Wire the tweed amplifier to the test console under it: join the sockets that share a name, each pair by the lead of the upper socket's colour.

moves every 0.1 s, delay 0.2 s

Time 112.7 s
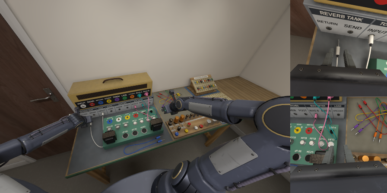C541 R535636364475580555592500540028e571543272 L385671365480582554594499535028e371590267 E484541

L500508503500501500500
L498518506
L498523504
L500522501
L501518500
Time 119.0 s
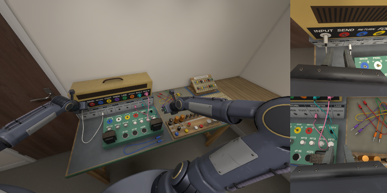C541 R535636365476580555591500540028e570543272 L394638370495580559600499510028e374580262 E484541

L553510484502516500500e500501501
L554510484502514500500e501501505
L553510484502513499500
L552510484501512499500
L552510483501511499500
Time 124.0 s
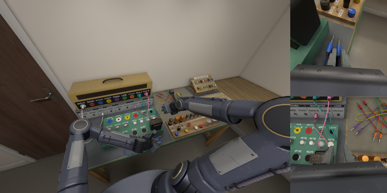C541 R535636364475580555592501540028e570543272 L525683328560570538554500416012e416618316 E484541

L499488496
L497475494
L494462493
L492452491
L490447492501499500500
L489447494
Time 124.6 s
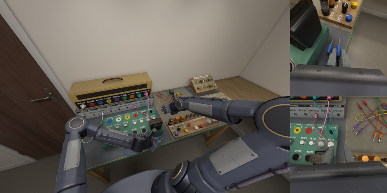C541 R534636364475580555592501540028e570543272 L524673326560570538554500416012e415610314 E484541

L487447497501499499500e482461477
L486446500501499498500
L486447501501499497500
L486448502502499497500e479475472
L485447502502499498500e480481473
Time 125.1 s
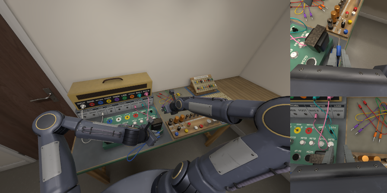C541 R535636365475580555591501540028e570543272 L517644324560569540555500417012e406586303 E484541

L485447503502499498500e482485475
L485448503501499497500e484490478
L486447503502499497500e486493481
L488447502502499497500e490495485
L489446502502499497500e494495488
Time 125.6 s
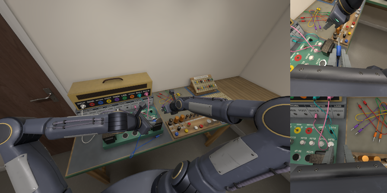C541 R535636365475580555591501540028e570543272 L509615326563565543557500418012e395575289 E484541

L491445503503499497500e497494491
L493445503503499497500e500493494
L495444503503499496500e504491495
L497445502503499495500e507490496
L499444502504498495500e510489497
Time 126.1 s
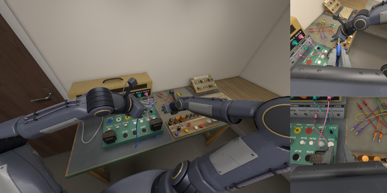C541 R535636365475580555592500540028e570543272 L504585328565559547558500419012e393572283 E484541

L500445503504498495500e512487498
L501444503504499495500e514486499
L502445503504499495500e516486500
L502446504504499495500e518487500
L501448506504498495500e519487500
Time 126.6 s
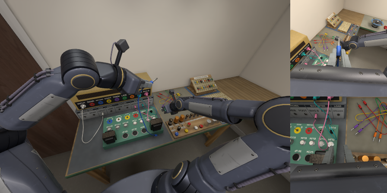C541 R535636365475580555592500540028e570543273 L503555330569550552560500420012e398565281 E484541

L499455512504497496500e519489501
L497466518504497496500e516493503
L495476523504496496500e513497506
L494481525503496497500
L494484524502496498500
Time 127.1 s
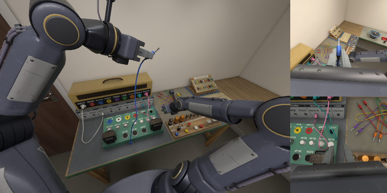C541 R535636365475580555592501540028e570543273 L503530336571541557563500422012e408559282 E484541

L494487524502496498500
L494492525502495498500
L494497527502495498500
L494504526502495499500
L493509525501495499500e501508510
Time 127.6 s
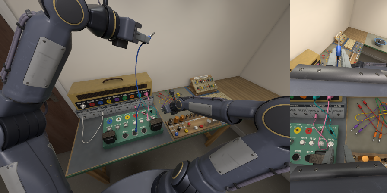C541 R535636365475580555592500540028e570543272 L501522351568536564569500427012e415558285 E484541

L493512524500496500500
L493514524500496500500
L490516521500495500500
L485520518499494501500
L476524510498494502500
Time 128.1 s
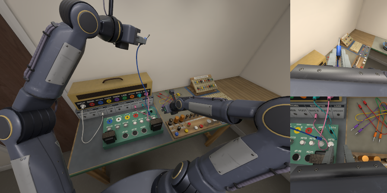C541 R535636364475580555592501540028e570543272 L498527366563534570575500433012e416561289 E484541

L470528501497494502500e472508492
L466529496496494502500
L465530495496495503500
L463532495495494503500
L462533495495492503500e474506481
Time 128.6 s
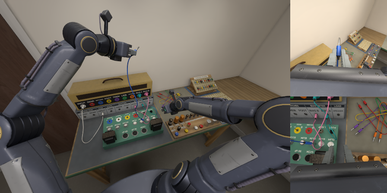C541 R535636364475580555591501540028e570543272 L485542371553539575582500442012e405565286 E484541

L460534495495490503500e476505480
L458536496494489503500e478504478
L458536496494489502500e481503477
L457538496494488502500e483503477
L457538495494488502500e485503478
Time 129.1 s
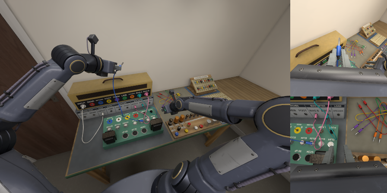C541 R535636365475580555591501540028e571543272 L463561370538548579590500456012e390568275 E484541

L457538495494488502500e487502479
L459538494494488502500e489502481
L460539493494488502500e490503482
L460539492495488501500
L461540491495489500500
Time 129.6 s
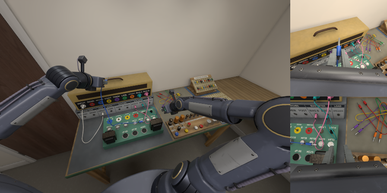C541 R535636365475580555592500540028e571543272 L440582368519558579597499478012e382569263 E484541

L464539490495489500500
L464541489495489500500e493504486
L464541488496489500500e492506487
L464541488496489500500e493506489
L463540488496489500500e494505490
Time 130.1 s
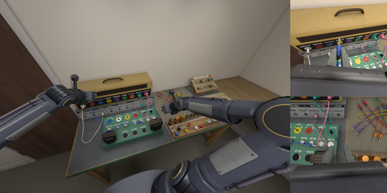C541 R535636365475580555592500540028e570543272 L419604364501566575600499499012e377571253 E484541

L462537489496489500500e494507491
L456525491498491500500e493508489
L451512494499493500500e492509486
L448511495500494500500e491512488
L452517497500495500500e490515491
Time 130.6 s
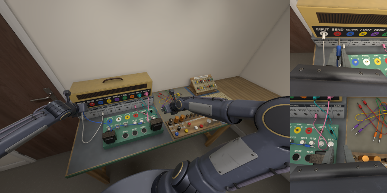C541 R535636365475580555592500540028e570543272 L397624359487570570598499519012e373574247 E484541

L467530498501496500500e490517498
L482544499e489521503
L495551499500499501500e489525508
L499554499e488529510
L501553499e488533510
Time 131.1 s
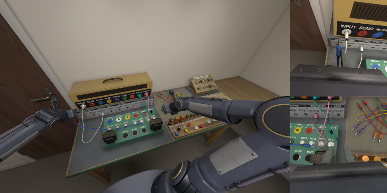C541 R535636365475580555592500540028e571543273 L376639359482570569596499527012e368583243 E484541

L501551501e489536510
L500546505e491536512
L498537510
L497525512
L497515511
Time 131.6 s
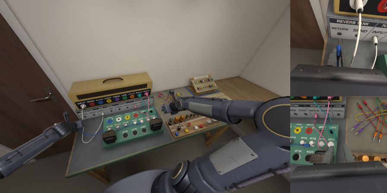C541 R535636365476580555592500540028e571543272 L376667360481570569596499527012e362601249 E484541

L498506506
L500500502
hold
hold
hold
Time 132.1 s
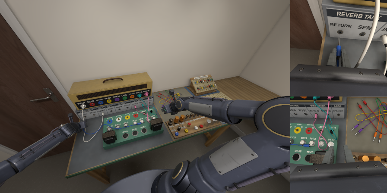C541 R535636364476580555592500540028e571543272 L374675365481570569596500527012e362608254 E484541

hold
hold
L501499499
hold
hold
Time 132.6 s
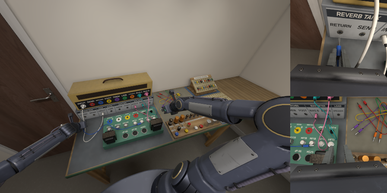C541 R535636365476580555592500540028e571543273 L374675365481570569596500527012e362608254 E484541

L500498503
L499497507
L498498509
L498499508
L498499508
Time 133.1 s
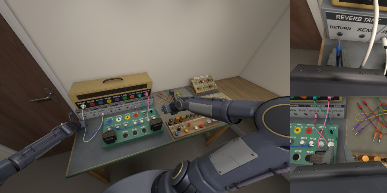C541 R535636365476580555592500540028e571543273 L374675367481570569596500527012e362608255 E484541

L498499508
L497499510
L497499512
L497499513
L496499514
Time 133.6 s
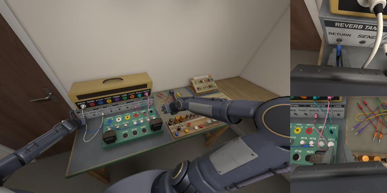C541 R535636365476580555592500540028e571543273 L372675372481570569596500527012e363609260 E484541

L496499515
L495499517500500500500
L497499512
L497498511
hold
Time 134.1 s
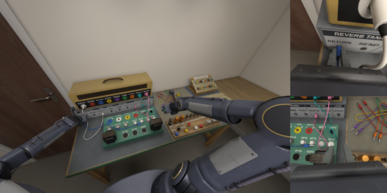C541 R535636365475580555592500540028e570543274 L371675378481572567596500527012e364609266 E484541

hold
L499498506
L500498502503501501516e498505496
L501498501
hold
L501498502502500500500
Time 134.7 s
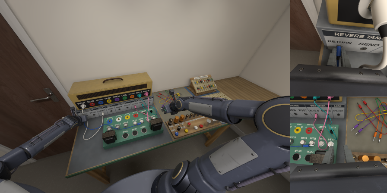C541 R535636365476580555591500540028e571543273 L371675377481572567596500527012e365609265 E484541

hold
hold
L501498497
L503491491
L505481483
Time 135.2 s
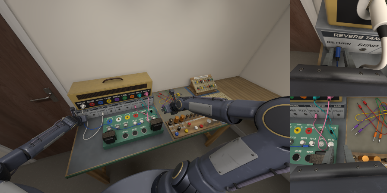C541 R535635364476580555592500540028e571543272 L371674377481571568596499527028e364610264 E484541

L507469477
L508460474500500500503
L509454475500501500500e504465475
L512453478499503500500e506467476
L525458483499509500500e508472481
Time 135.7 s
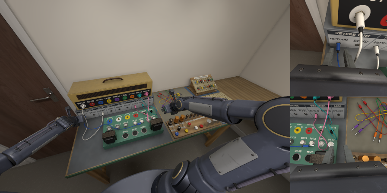C541 R535636364476580555592500540028e571543272 L373662368481570569596499527028e364598255 E484541

L540467488498516499500e507481488
L552481495498522499500e502495497
L558493500498526500500e497509508
L561499503498528500500e495517516
L560500502497528500500e496519521
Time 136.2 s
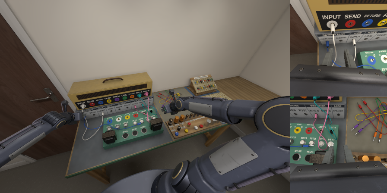C541 R535636365475580555592500540028e571543273 L390643360497572569600500505031e367586247 E484541

L561500501497529501500e498521527
L560499500498529501500e500521530
L559499500498528501500e503521534
L560499500498528502500e507519538
L559500500498528502500e513517543
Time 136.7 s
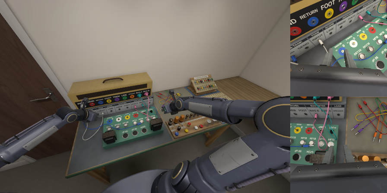C541 R535636365476580555592500540028e571543272 L423643360531575558588500453031e366596259 E484541

L559500499498528502500e517516544
L558502498499528502500e521514544
L556504497499527502500e525513543
L554510496499526502500e529516543
L554515494499526502500e532517541
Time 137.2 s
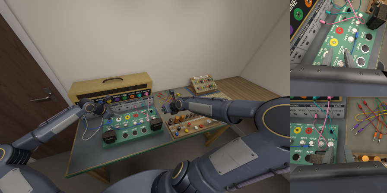C541 R535636364476580555592500540028e570543272 L455643360553579532552500415031e374605281 E484541

L549519494500523502500e532517536
L542520494500520502500e530517530
L528520495500513502500
L512517497501506501500
L503509498
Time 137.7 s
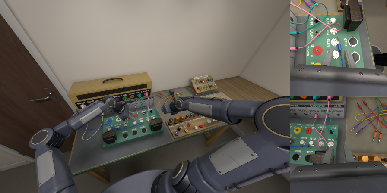C541 R535636364476580555592501540028e570543272 L483652357558581505508500400031e391614302 E484541

L500502499
hold
hold
L501502499500497500494
L503505499500493500500
L506510500500490500500
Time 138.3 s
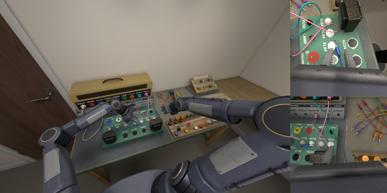C541 R535636364475580555592501540028e571543272 L486657356558582502503501400031e393616304 E484541

L506514500500489500500
L505519500500491500500
L502522500500495500500e498511499
L501519499e499514500
L500512499
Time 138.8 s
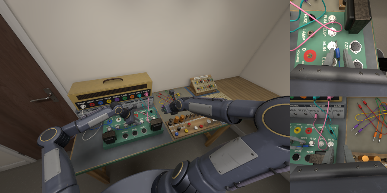C541 R535636364475580555592501540028e571543273 L489664357556582511519500402025e393616303 E484541

L500505499
hold
L500501499500500500475
hold
hold
hold
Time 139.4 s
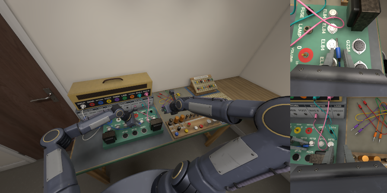C541 R535636364475580555592501540028e570543272 L489670357557582512521500402025e392620303 E484541

hold
hold
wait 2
L500489499
L498477500500498500500
L488466502500492500500
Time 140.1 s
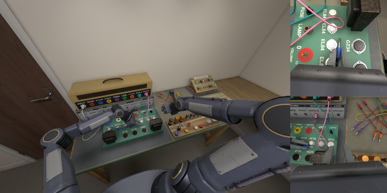C541 R535636365475580555592501540028e570543273 L489669357556582512521500402012e392620303 E484541

L475462504500484500500e484472483
L462469507500476500500e478472475
L452477510500470499500e477470470
L447484511500466499500e479469468
L448490510500466500500e485471471
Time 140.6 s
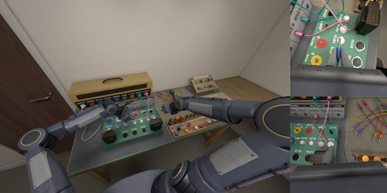C541 R535635364475580555592501540028e570543272 L476652360551582528548500412012e386607297 E484541

L448493510500467500500e490473474
L446494509500466500500e494473476
L445494509500466500500e498474479
L447493508500467500500e502477485
L445493508500465500500e503480488
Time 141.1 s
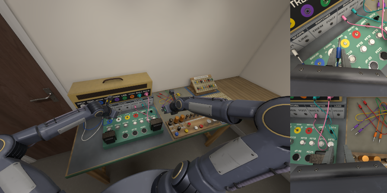C541 R535636364475580555591501540028e571543272 L447648366525581553591499458012e378591281 E484541

L447494508501467500500e505485494
L451494510501470500500e506490500
L457495512500474500500e506496505
L473497514500485501500e505502510
L488498514500494501500
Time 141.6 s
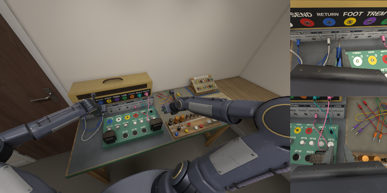C541 R535636365475580555592500540028e571543272 L418645373490581558598499518012e380581276 E484541

L496499509
hold
hold
hold
L499499503
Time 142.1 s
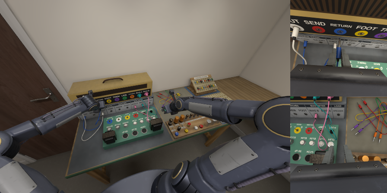C541 R535636364475580555592500540028e571543272 L413645378484581556596500527012e382582279 E484541

L499498506499500499500
L498499508
L498499508
L498499508
L498498508
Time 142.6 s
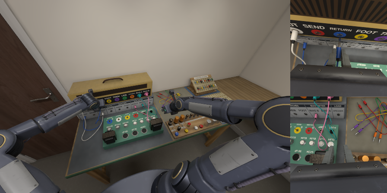C541 R535636364475580555592500540028e571543272 L412645381485582555596499527012e382584281 E484541

L497499510
L496499512
L496498514
L496498514
L495498517e503510510
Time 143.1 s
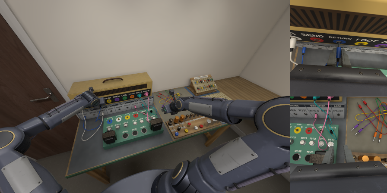C541 R535636364476580555592500540028e571543272 L411645386485582555596499528013e384586285 E484541

L494498518
L495497515
hold
hold
L498497505
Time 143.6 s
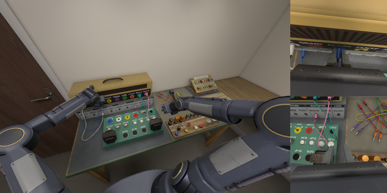C541 R535636365475580555592500540028e570543273 L409645391485583553596500527012e385589290 E484541

L499497502503500501515
L500497501
hold
hold
hold
hold
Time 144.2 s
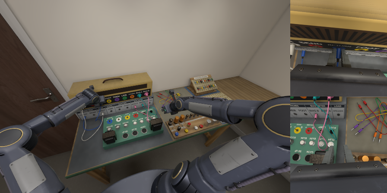C541 R535636365475580555592500540028e571543273 L409645390485583554596500528012e385588288 E484541

hold
hold
R502499498 L499498498
R512501496500501500500 L501491493
R525502493499503499500 L504482486500501500500
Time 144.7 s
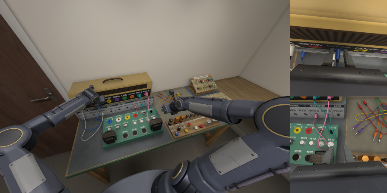C541 R535636364475580555591500540028e570543272 L409644391485582555596500527027e385588288 E484541

R539503490497505499500 L509477476500504500500
R549505488496506498500 L514478469501507500500e491484475
R554505487496506498500 L518489465501511500500e487490472
R555506486496507498500 L520500464501516500500
R555506486496507498500 L522504463501518500500
